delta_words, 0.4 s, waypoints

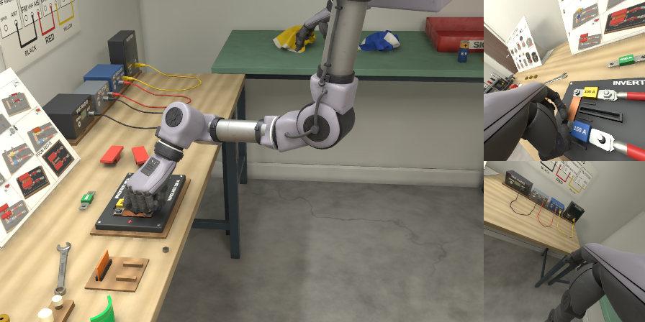R 223 520 1796, 0 100 0, -86 0 50, 96, tips 15 -12 123, 26 105 124, 5 106 125, -16 106 122, -40 102 103. L -228 672 1066, 1 100 0, 77 0 64, 1, tips 14 -34 108, 22 -56 109, 5 -43 69, -12 -41 61, -27 -38 56. Base. Camera 704, -1 46 89, 100 3 0

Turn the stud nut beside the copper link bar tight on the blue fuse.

R near 1 L left 3 down 2 near 1 cw 55 close 1t502490496i499509496m500499498r500500497l500499498 B500500500
